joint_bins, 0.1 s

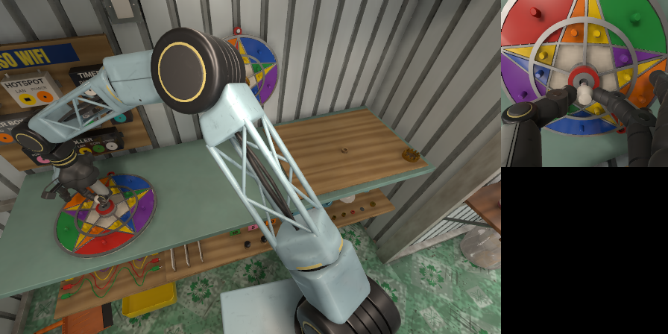R joints -27 45 39 83 -29 61 10, 536 599 84, -1 2 -100, 48 88 1, 19, tips 0 -22 175, 30 95 176, 0 20 177, -30 95 176. Torso joints 334. Base. Camera 17 189 723, 65 -13 -75, -19 -98 0

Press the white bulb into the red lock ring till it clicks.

128 128 128 128 128 128 128 6 128 128 128 128 128 128 128 128 128 128 128 128 128 128 128 128
